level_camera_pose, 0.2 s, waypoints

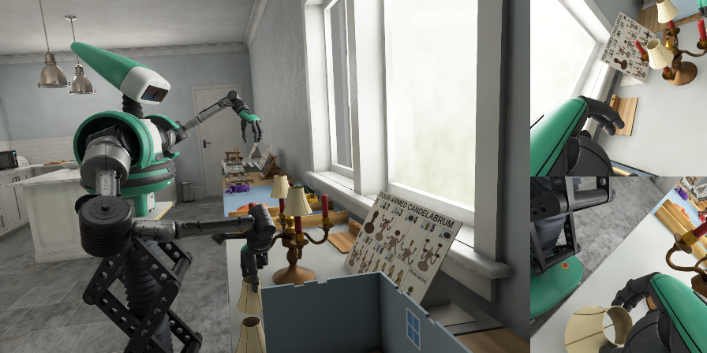R -70 423 864, 0 100 -1, -27 0 96, 45, tips 15 16 125, 24 77 125, 7 76 125, -10 41 59, -22 40 54. L -68 72 1553, 0 100 0, -73 0 68, 57, tips 15 -11 125, 24 -83 125, 6 -83 125, -10 -40 66, -21 -39 60. Base. Camera 538, -1 16 99, 100 8 0
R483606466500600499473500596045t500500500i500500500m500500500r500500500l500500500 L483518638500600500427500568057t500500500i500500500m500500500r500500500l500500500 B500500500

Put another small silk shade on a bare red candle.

R483597469500600499477500597030t501507500i500497500m500497500r499500501l501500500 Lt500499500
